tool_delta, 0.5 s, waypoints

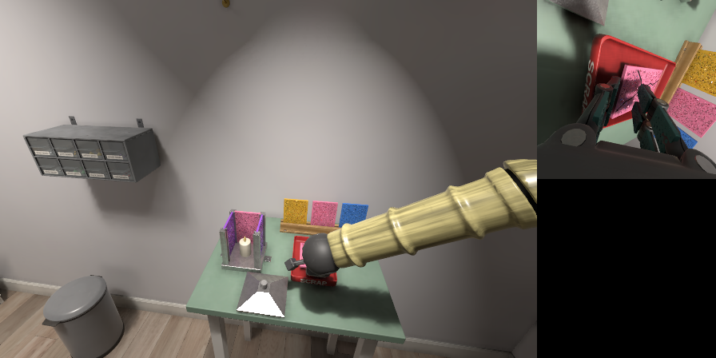R 141 546 525, 11 77 63, 12 -64 76, 30. Base. Camera 589, 0 44 90, 100 0 0

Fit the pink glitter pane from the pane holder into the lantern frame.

R500492494519500500500 B500500500
